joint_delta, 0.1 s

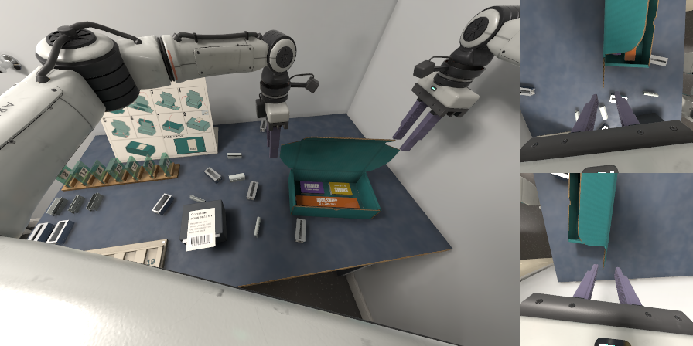R joints 100 29 -103 44 102 -93 -83, 613 -317 214, -4 -1 -100, 99 14 -4, 40. L joints 96 15 -98 70 99 -86 -16, 538 60 178, -2 -2 -100, -94 -33 2, 40. Torso joints 398. Base. Head 12 52. Camera 144 16 560, 60 13 -79, 21 -98 0

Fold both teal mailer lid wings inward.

R500500500499500501500500 L495480508436500478368500 B500500500 E499500
